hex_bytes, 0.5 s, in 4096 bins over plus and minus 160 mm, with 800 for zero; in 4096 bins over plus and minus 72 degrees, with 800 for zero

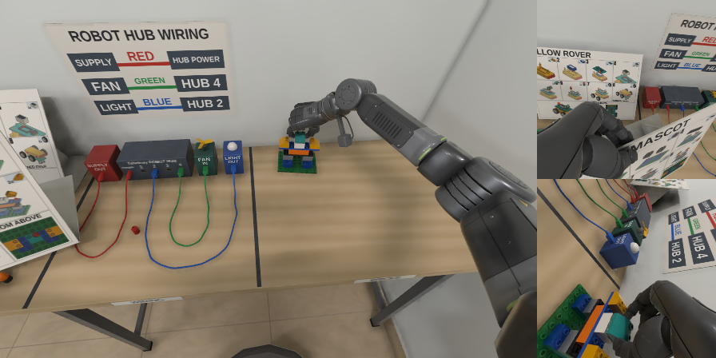R 101 457 597, 3 88 47, -100 1 6, 13, tips 14 28 124, 15 67 125, 7 45 64, -10 43 57, -22 42 51. L -636 222 245, 65 76 -2, 31 -29 -90, 0, tips 16 -40 124, 21 -52 125, 5 -51 124, -12 -49 121, -28 -50 110. Base. Head -9 45. Camera 574, 1 74 67, 100 -1 0

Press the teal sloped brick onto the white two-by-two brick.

8507E3863800800800FFB8008008008008008008008008008008008008008008007FE80B7FE800800800FFF8107F37F3800800800800800800800800800800800800800800800800800
